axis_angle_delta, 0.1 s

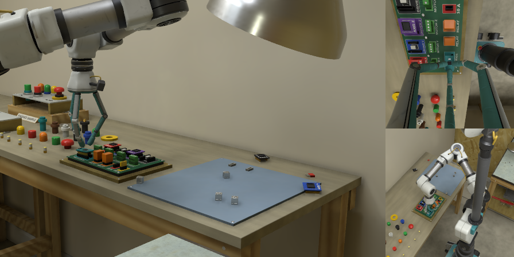R 387 -72 59, 0 0 -100, -87 50 0, 14, tips 0 -13 199, 11 7 199, -12 7 199. Base. Camera -448 -1244 418, 72 66 -22, 67 -74 2

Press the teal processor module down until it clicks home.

position: 0.0 0.0 0.0; gripper: 0.0; thumb: 0.0 1.0 -0.4; index: -1.2 -0.7 -0.5; middle: 1.2 -0.7 -0.5
base: 0.0 0.0 0.0
